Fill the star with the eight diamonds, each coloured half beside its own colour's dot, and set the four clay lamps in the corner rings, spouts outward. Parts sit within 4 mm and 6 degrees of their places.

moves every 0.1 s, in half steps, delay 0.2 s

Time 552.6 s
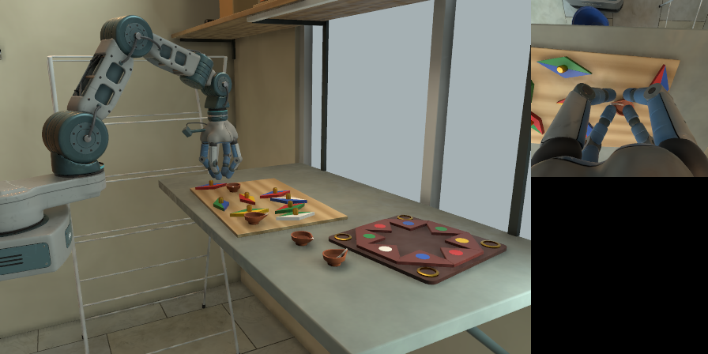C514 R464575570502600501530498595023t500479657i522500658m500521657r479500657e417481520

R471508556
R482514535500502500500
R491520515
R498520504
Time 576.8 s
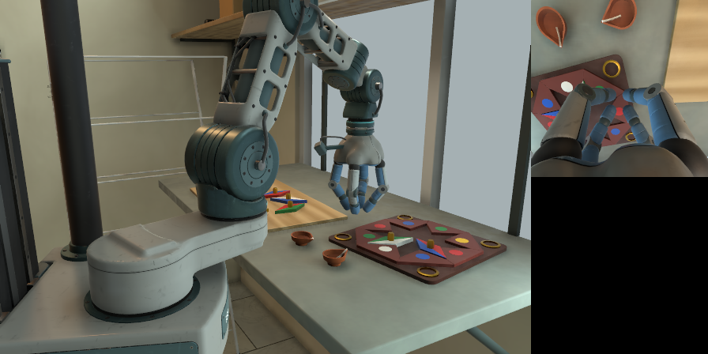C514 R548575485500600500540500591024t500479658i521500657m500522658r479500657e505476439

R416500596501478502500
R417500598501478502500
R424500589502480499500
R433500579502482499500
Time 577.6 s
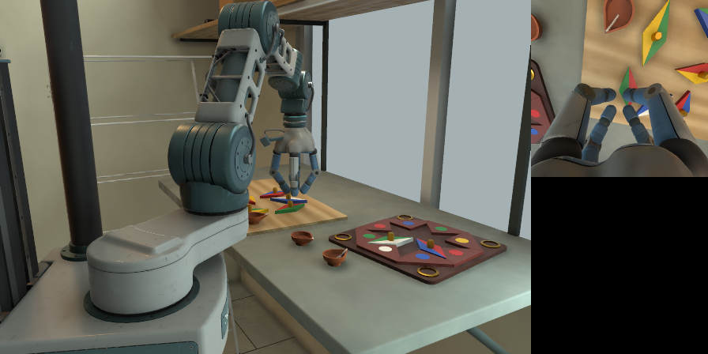C514 R517575523500600499513501599024t500479658i521500657m500522658r479500657e492483461

R500516500
R502512499502500499500
R502506499
hold
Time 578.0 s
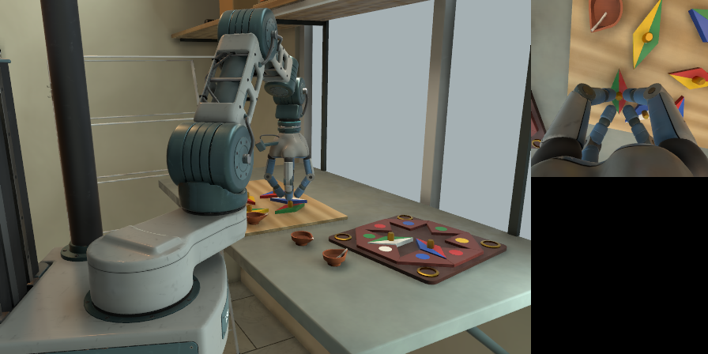C514 R514579526500600499511501599024t500479658i521500657m500522658r479500657e492485464

hold
R502510499t500506500i495500500m500495500r505500500
R503520501
R503524501t500506500i495500500m500494500
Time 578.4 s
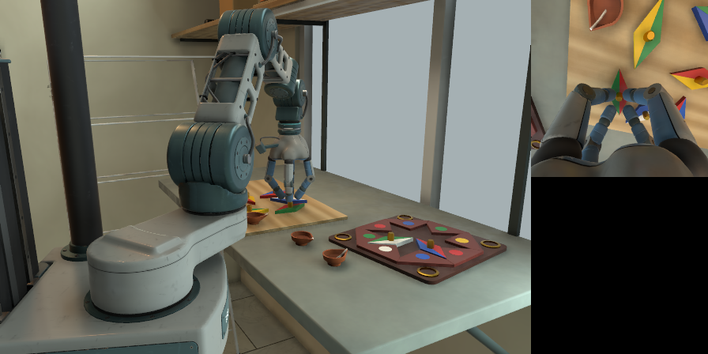C514 R515580526500600500511500599023t500479658i521500657m500521658r479500657e492485464

R502518499t500506500i495500500m500494500r505500500
R500512500t500506500i495500500m500494500r505500500
R500508500t500501499i499500500m500499499r505500500
Rt500504497i496500498m500495497r503500498
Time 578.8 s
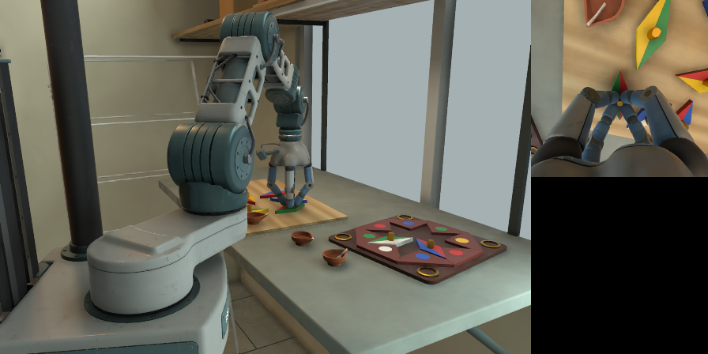C514 R515584526500600500511500599010t500486658i515500658m500516658r485500657e492487465

Rt500507496i491500495m500490494r507500495
Rm500490495
R500502500
Rm500491496r507500497
R500496500
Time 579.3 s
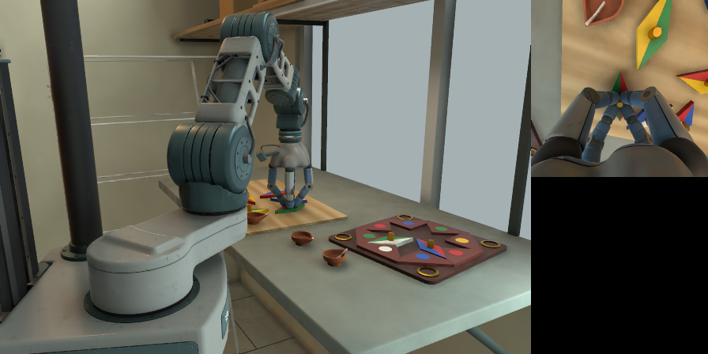C514 R515585526500600500511500599009t500487658i514500657m500515658r486500657e492487466

R500488500
R504474495500502500500
R512464488500508500500
R527462476500518500500
R545464458500530500500
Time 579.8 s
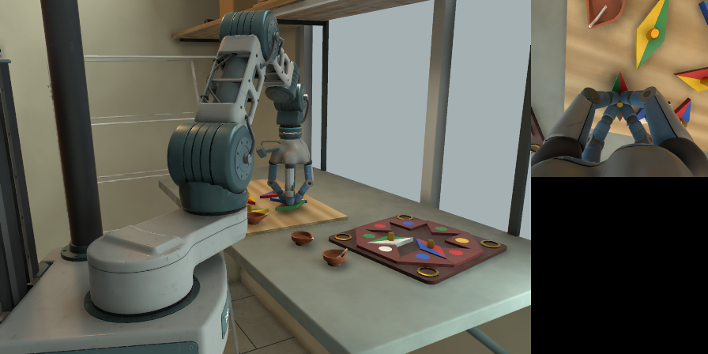C514 R515582525500600500512500599009t500487658i514500657m500515658r486500657e492486465

R560472442500542500500e516478462
R575486428500552500500e522482460
R581496422498556501500
R588500418498558501500
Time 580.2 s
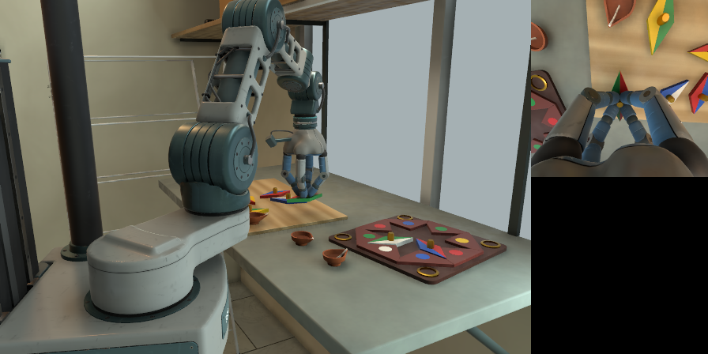C514 R526575515500600500536500593009t500487658i514500657m500515658r486500657e495482458

R588500418500558500500
R584500420500558500500
R584500420500558500500
R586500419499558498500
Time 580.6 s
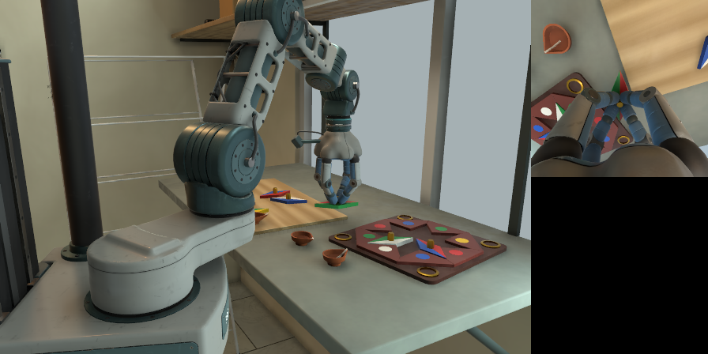C514 R544575498500600500571500570009t500487658i514500657m500515658r486500657e501479449

R579502423499554498500
R568506435500546500500
R552512451500536500500
R534518467500524500500
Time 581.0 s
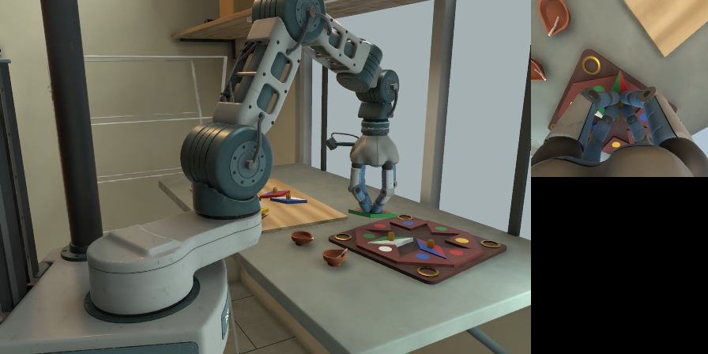C514 R560575482500600500593500536009t500487658i514500657m500515658r486500657e509479441

R517522482499512498500
R506524494499504498500
R502520499
R500512500500500500500
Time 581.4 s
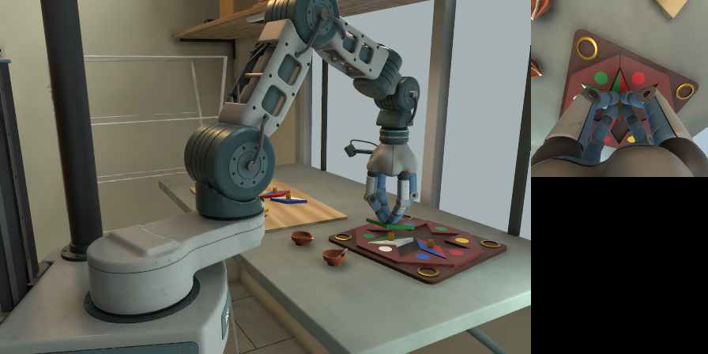C514 R567580476500600500598500522009t500487658i514500657m500515658r486500657e514481439

hold
R500502500
hold
hold
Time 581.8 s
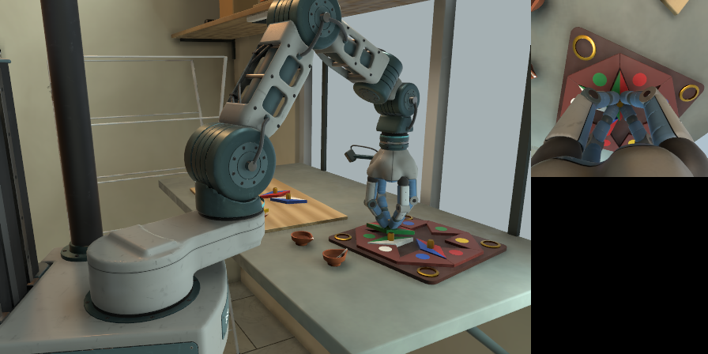C514 R567582476500600500598500521009t500487658i514500657m500515658r486500657e515481440

hold
R498504501
R498508501
R500512500
R500514500
